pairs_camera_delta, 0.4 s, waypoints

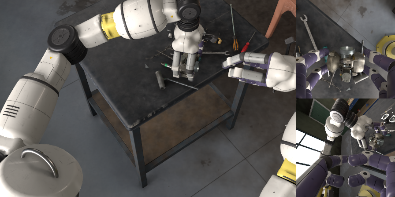R 271 -112 1237, -81 -19 56, 55 10 83, 0, tips 0 0 235, 29 18 173, -29 18 173, -29 -18 173. L 176 -154 1594, 10 54 83, -32 81 -49, 109, tips 30 69 235, 29 -65 235, -29 -66 234, -29 65 235. Camera 1362, -4 -52 -85

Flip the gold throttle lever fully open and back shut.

R: position x=+0 y=+0 z=+0 rotation rx=+0.1 ry=+0.1 rz=+0.1 thumb thumb_x=+0 thumb_y=+0 thumb_z=-1 index index_x=+0 index_y=+0 index_z=+0 middle middle_x=+0 middle_y=+0 middle_z=+0 ring ring_x=+0 ring_y=+0 ring_z=+0 | L: position x=+1 y=+11 z=+20 rotation rx=+2.2 ry=-0.1 rz=+4.5 grip=-15 thumb thumb_x=+0 thumb_y=-19 thumb_z=-2 index index_x=+2 index_y=+35 index_z=-6 middle middle_x=+2 middle_y=+35 middle_z=-6 ring ring_x=+2 ring_y=-37 ring_z=-6
